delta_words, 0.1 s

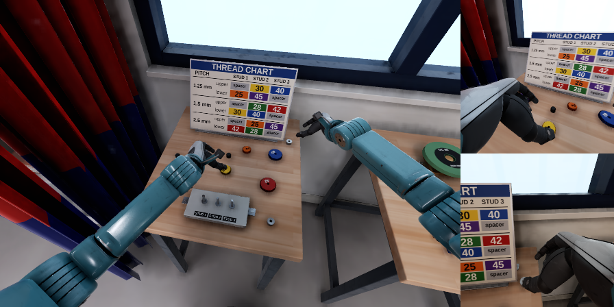R 259 536 562, -54 76 36, 57 1 82, 28, tips 15 17 124, 15 76 126, 6 43 74. L -41 535 430, 57 76 33, 51 -1 -86, 41, tips 15 -8 124, 15 -85 125, 6 -44 74. Base. Head -4 50. Camera 1384, 0 77 64, 100 0 0

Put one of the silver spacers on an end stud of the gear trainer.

R down 20 tipaway 0t500500500i500500500m500500500 L down 20 open 1t500499500i500500500m500500500 B500500500
